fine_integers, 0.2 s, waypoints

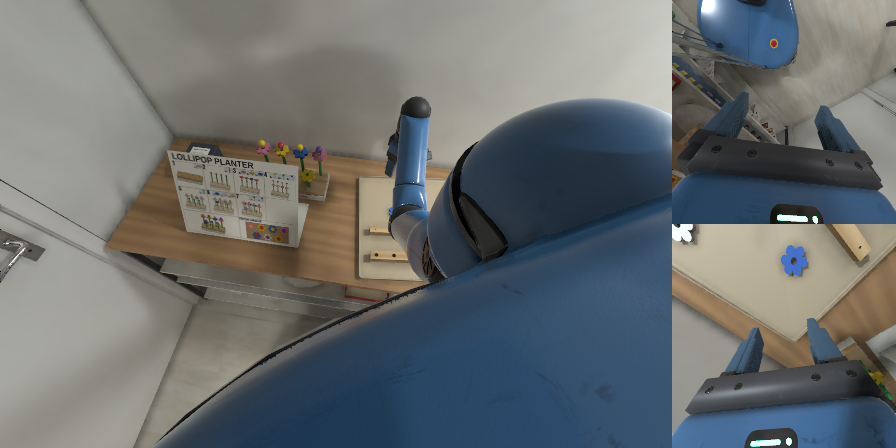R 473 -564 178, 4 1 -100, -18 98 1, 62. L 137 215 114, 0 0 -100, 0 100 0, 94. Base. Camera 84 -38 864, 41 -29 -87, -58 -82 0
47315,-56361,17764,-2796,30828,161,6246,13726,21484,11358,-19,-31405,24,9400,0,0,0

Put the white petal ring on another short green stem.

43177,-61963,17534,-4195,31104,45,6246,13718,21483,11359,-20,-31403,17,9400,-5,-7,-2
